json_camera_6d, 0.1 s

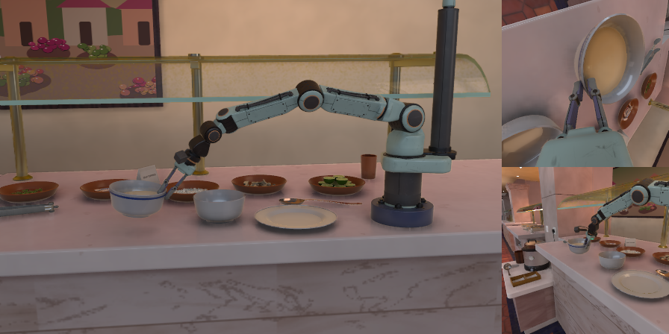R -227 65 1308, -61 78 15, -79 -60 -11, 9. Camera 1463, -1 -98 -19
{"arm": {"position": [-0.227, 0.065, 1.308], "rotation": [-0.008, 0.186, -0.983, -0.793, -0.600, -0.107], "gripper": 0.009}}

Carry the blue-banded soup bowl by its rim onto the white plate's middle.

{"arm": {"position": [-0.199, 0.037, 1.296], "rotation": [-0.156, 0.180, -0.971, -0.803, -0.596, 0.019], "gripper": 0.000}}
